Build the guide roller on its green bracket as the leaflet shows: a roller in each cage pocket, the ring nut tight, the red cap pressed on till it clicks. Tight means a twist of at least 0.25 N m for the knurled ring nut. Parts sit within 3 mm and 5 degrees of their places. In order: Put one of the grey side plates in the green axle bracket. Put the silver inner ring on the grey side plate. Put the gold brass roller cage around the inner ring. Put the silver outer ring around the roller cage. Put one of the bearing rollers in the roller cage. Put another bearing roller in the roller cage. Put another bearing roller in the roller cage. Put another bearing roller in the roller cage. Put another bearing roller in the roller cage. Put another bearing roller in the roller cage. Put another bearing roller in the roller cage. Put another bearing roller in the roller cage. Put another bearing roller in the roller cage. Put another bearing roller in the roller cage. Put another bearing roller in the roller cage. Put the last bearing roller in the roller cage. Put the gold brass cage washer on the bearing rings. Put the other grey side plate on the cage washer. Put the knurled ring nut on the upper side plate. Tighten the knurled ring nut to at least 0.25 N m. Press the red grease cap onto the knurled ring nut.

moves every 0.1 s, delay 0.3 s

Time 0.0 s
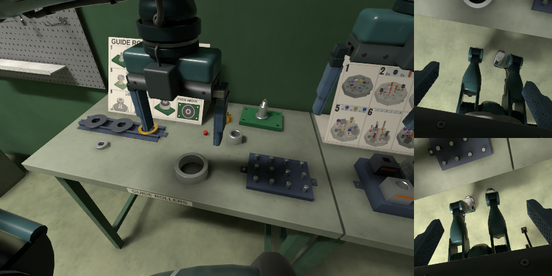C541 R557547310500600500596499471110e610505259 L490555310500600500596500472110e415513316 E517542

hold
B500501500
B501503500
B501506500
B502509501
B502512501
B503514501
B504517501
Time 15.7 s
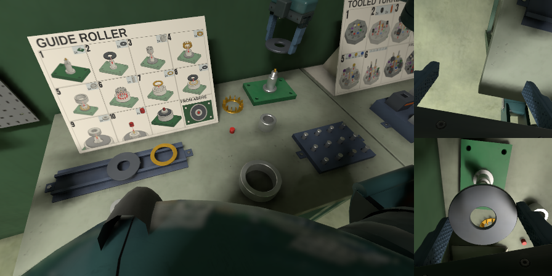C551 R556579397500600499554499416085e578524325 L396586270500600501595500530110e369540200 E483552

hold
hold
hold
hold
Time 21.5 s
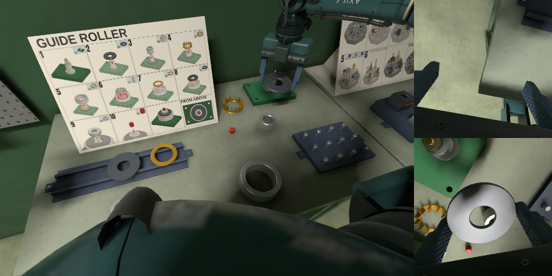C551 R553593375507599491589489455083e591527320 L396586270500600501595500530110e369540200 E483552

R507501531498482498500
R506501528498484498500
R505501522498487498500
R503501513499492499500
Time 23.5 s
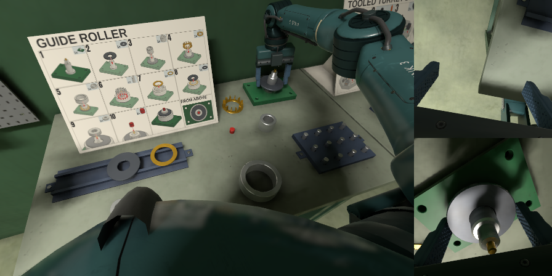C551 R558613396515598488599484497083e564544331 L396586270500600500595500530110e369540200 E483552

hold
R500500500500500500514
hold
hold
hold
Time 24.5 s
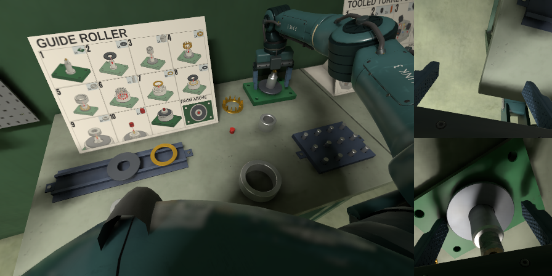C551 R558614396515598488599484497097e564545331 L396586270500600501595500530110e369540200 E483552

R495481473503515502500
R493489465503517502500
R491497459504518503500
R490502456504518503500
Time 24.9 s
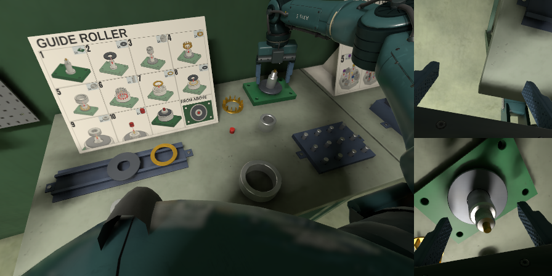C551 R557606391513599490598486484078e578534327 L396586270500600501595500530110e369540200 E483552

R490505456503519503500
R490506457503519503500
R490507457504519503500
R492506461504517503500e521499483
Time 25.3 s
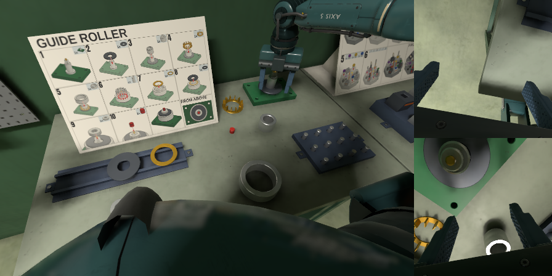C551 R553604374507600494591491459068e595531319 L396586270500600500595500530110e369540200 E483552

R493504469503514502500
R495502481501509501500
R498501492
hold
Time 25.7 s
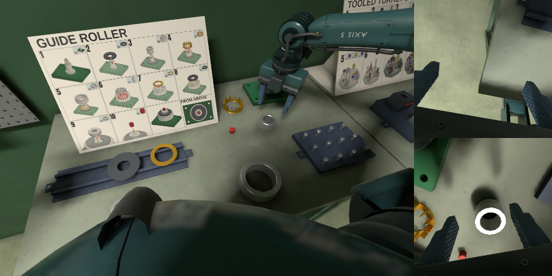C551 R550607359503600498579497438068e603531313 L396586270500600500595500530110e369540200 E483552

hold
hold
hold
hold
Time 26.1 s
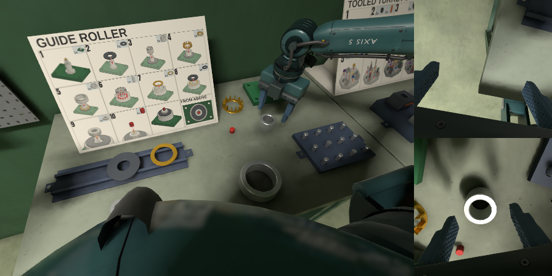C551 R549607354502600499574498432068e605530311 L396586270500600501595500530110e369540200 E483552

R500501500
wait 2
R500503501
R499514501
R498525501
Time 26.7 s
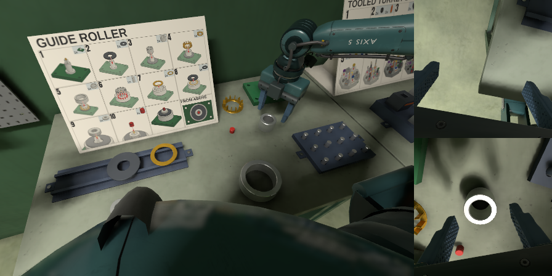C551 R549607354502600499574498432068e605531311 L396586270500600501595500530110e369540200 E483552

R498525501
R499518501
R500511500
R500507500500500500476
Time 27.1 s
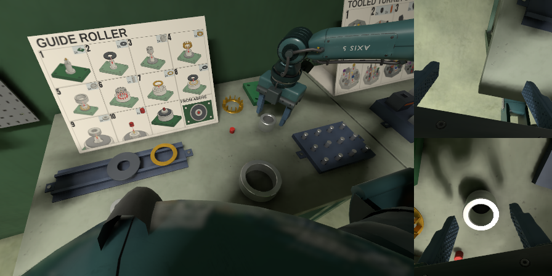C551 R548613354502600499574498433068e604532312 L396586270500600501595500530110e369540200 E483552

R500504500
R500502500
hold
hold
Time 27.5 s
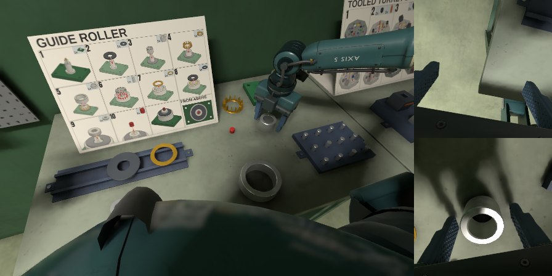C551 R548619354502600499574498433064e603534313 L396586270500600501595500530110e369540200 E483552

hold
R500500500500500500492
hold
hold
R501487503
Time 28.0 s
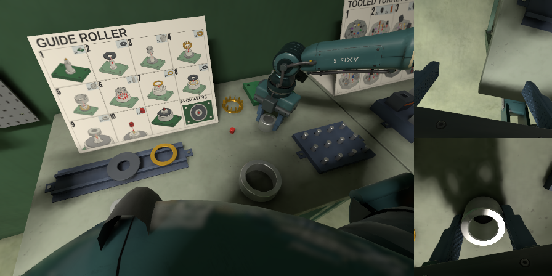C551 R548619354501600499574498433049e603534313 L396586270500600501595500530110e369540200 E483552

R502474508
R504463520
R508461531
R510463541e487486508
R511467544
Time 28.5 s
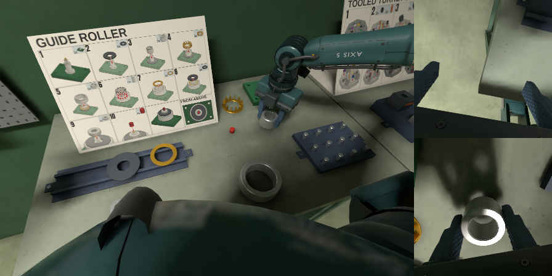C551 R548614356502600499574498433049e603533313 L396586270500600500595500530110e369540200 E483552

R511469545
R511471545
R511476546501500500500
R511483546
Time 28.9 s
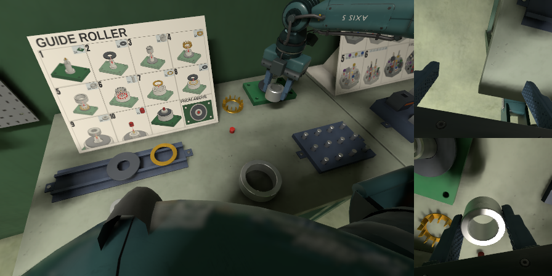C551 R553597374501600499574498432049e596527317 L396586270500600500595500530110e369540200 E483552

R509495535501500500500
R505505522
R503506511
hold
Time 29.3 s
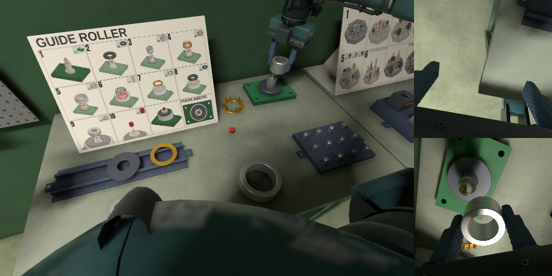C551 R557589391501600499574498432049e586527323 L396586270500600501595500530110e369540200 E483552

hold
hold
R500511501
R499523502
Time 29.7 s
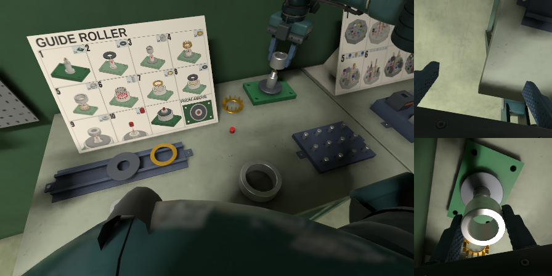C551 R558591397501600499574499433049e580530326 L396586270500600500595500530110e369540200 E483552

R499526501
R499522500
R500520499
R500520500
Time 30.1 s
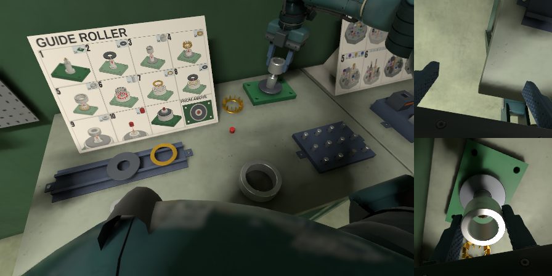C551 R558597397501600499574498433049e580532326 L396586270500600500595500530110e369540200 E483552

R500520500
R500518500
R500512500
R500506500500500500512
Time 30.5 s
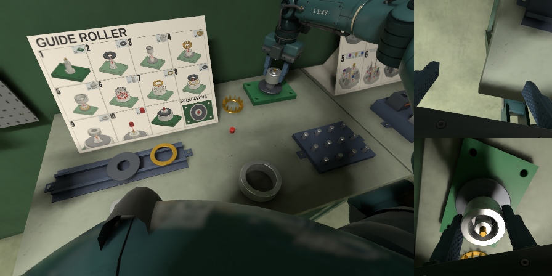C551 R558606397501600499574499433049e579536327 L396586270500600500595500530110e369540200 E483552

hold
R500501500
hold
hold
